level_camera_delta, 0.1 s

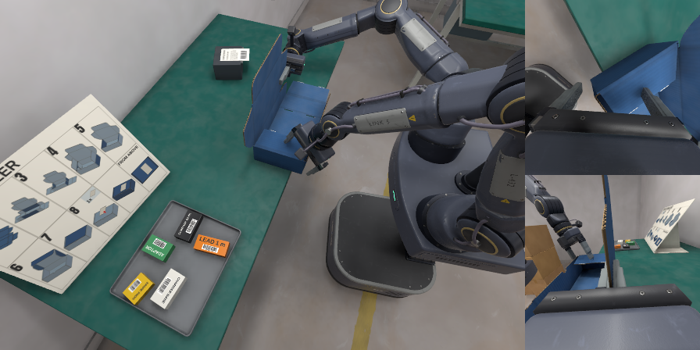R 49 575 699, -34 -1 -94, -94 0 34, 3. L 104 645 439, -30 93 21, -56 -35 75, 110. Base. Camera 711, -1 87 50, 100 1 0

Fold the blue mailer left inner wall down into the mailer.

R500501500501500499497 L473502491493549510460 B500500500
